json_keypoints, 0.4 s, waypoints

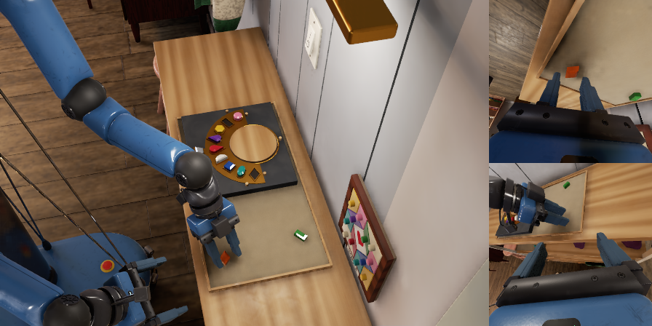R 497 -161 989, 49 66 -58, 64 -72 -28, 94. L 577 -30 917, 36 -30 -88, 64 77 0, 38. Base. Camera 752 -556 1981, -15 58 -80, 97 25 0
{"right": {"points": [438.8, -240.0, 1058.1, 461.0, -120.3, 1004.7, 533.7, -202.2, 973.2]}, "left": {"points": [533.8, 5.8, 1022.4, 595.6, -8.0, 916.4, 558.4, -52.9, 916.6]}, "base": [0.0, 0.0, 0.000]}

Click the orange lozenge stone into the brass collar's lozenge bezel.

{"right": {"points": [438.8, -239.8, 1058.1, 461.0, -120.2, 1004.7, 533.7, -202.1, 973.2]}, "left": {"points": [533.2, 4.8, 1018.1, 595.1, -8.1, 912.1, 557.9, -53.0, 911.8]}, "base": [0.1, -0.1, 0.000]}
